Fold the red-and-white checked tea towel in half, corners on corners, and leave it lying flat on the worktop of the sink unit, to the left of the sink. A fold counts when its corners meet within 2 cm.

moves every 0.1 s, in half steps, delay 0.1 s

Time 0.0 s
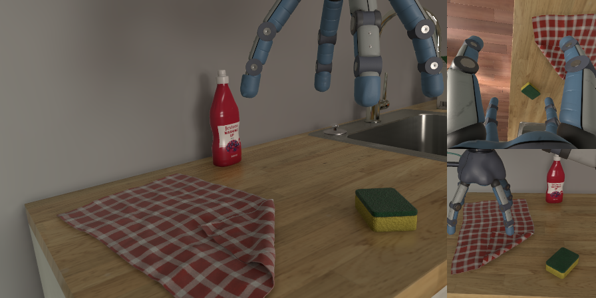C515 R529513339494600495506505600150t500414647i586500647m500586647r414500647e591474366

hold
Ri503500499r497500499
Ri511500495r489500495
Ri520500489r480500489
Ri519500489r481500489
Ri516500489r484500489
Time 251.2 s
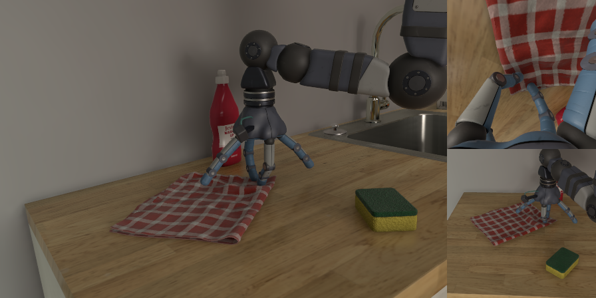C515 R517568428497600502466497594016t500494646i615500629m500526646r386500629e578520401

R504502506
R505500508
R505500508
R505502508
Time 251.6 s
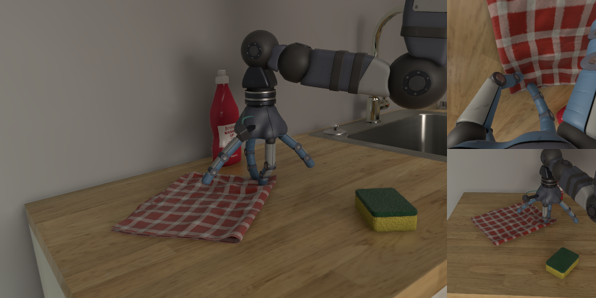C515 R518568430497600502466497594015t500494646i615500629m500526646r386500629e578520401

R504502506
hold
R502500502
hold
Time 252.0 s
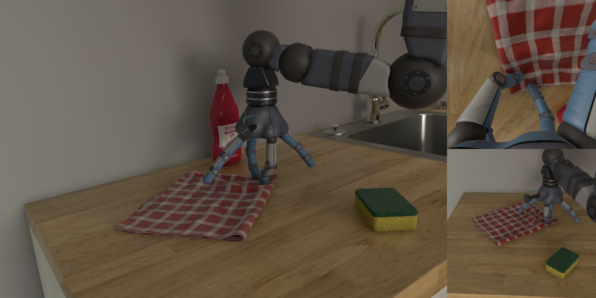C515 R518568431497600502466497594015t500494646i615500629m500526646r386500629e579520401

hold
R500490500500500504500
R500480500502500506500
R502476500505500508500
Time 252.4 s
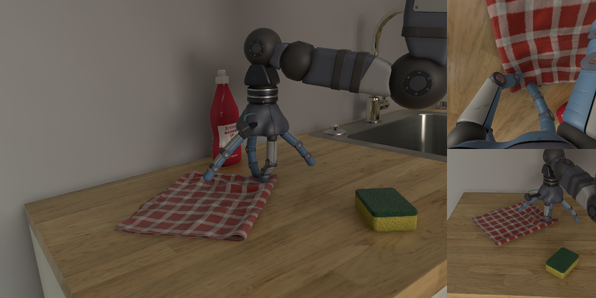C515 R518566431495600502466496594015t500494646i615500629m500526646r386500629e580520401

R502474500505500510500
R502478500503500508500
hold
hold
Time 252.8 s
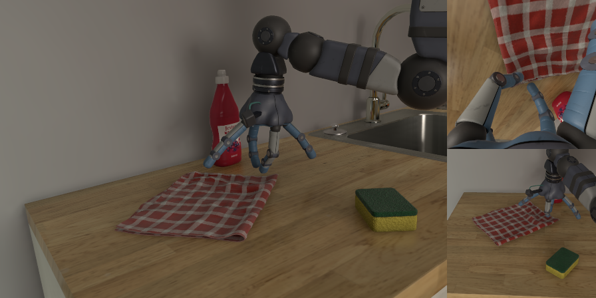C515 R518561431489599505467492594016t500494646i615500629m500526646r386500629e582520400

R500500500
R500494500
R500484500e500484500
R500470500e502468500
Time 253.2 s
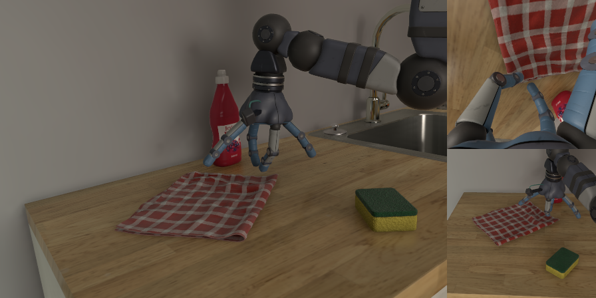C515 R518560431489599505467492594016t500494646i615500629m500526646r386500629e581519400

R500458500e500458500
R500450500e498458502
R498450500e498458502
R500456500e500458500
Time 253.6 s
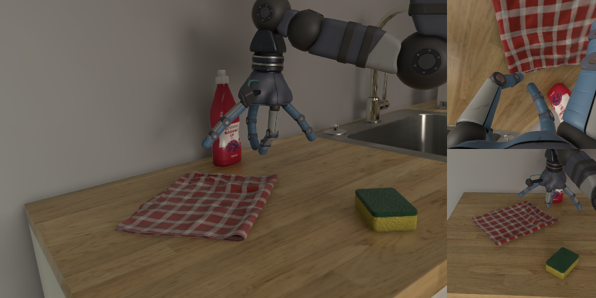C515 R518549431489599505467492594016t500494646i615500629m500526646r386500629e581510400

R500458500e500458500
R500458500e500458500
R500458500e500458500
R500460500e502458500
